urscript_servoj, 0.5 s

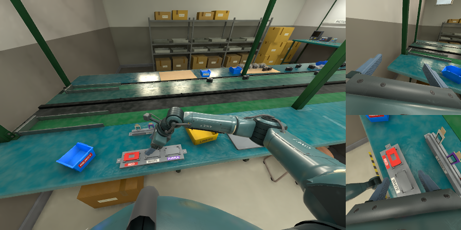R joints 64 28 -79 102 -110 60 -5, 449 30 83, 14 53 -84, 97 -25 0, 78. L joints -31 15 92 110 -81 60 -61, 167 659 240, 93 35 -9, 33 -93 -19, 110. Torso joints 346. Base. Head -10 40. Camera 113 -15 534, 75 -14 -64, -18 -98 0
servoj([1.1234, 0.4904, -1.3873, 1.7797, -1.9156, 1.0425, -0.0910]) # right
rq_move(75) # right
servoj([-0.5347, 0.2674, 1.5991, 1.9191, -1.4130, 1.0552, -1.0688]) # left
rq_move(0) # left
set_torso([0.346])
set_base([0.000, 0.000, 0.0000])
set_head([-0.1807, 0.6989])

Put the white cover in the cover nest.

servoj([1.0937, 0.8598, -1.3281, 1.9994, -1.9360, 1.0070, 0.0723]) # right
servoj([-0.5340, 0.2662, 1.5981, 1.9190, -1.4139, 1.0546, -1.0699]) # left
